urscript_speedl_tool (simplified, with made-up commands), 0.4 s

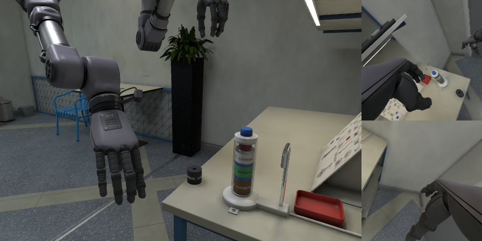R -108 242 420, 0 100 0, 48 0 -88, 96, tips 15 -12 123, 26 105 124, 5 106 125, -16 106 122, -40 102 103. L 86 -59 776, 0 100 0, -48 0 88, 48, tips 15 -15 124, 23 -78 125, 5 -79 125, -11 -40 66, -27 -37 60. Base. Camera 1226, 0 28 96, 100 0 0

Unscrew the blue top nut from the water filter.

right: speedl(in_tool([0.000, 0.000, 0.000, 0.00, 0.00, 0.00]), a=5)
right: rq_move(0)
right: set_thumb([0.000, 0.000, 0.000])
right: set_index([0.000, 0.000, 0.000])
right: set_middle([0.000, 0.000, 0.000])
right: set_ring([0.000, 0.000, 0.000])
right: set_little([0.000, 0.000, 0.000])
left: speedl(in_tool([0.000, 0.000, 0.000, 0.00, 0.00, 0.00]), a=5)
left: rq_move(128)
left: set_thumb([0.000, 0.000, 0.000])
left: set_index([0.000, 0.000, 0.000])
left: set_middle([0.000, 0.000, 0.000])
left: set_ring([0.000, 0.000, 0.000])
left: set_little([0.000, 0.000, 0.000])
set_base([-0.137, 0.271, -0.640])
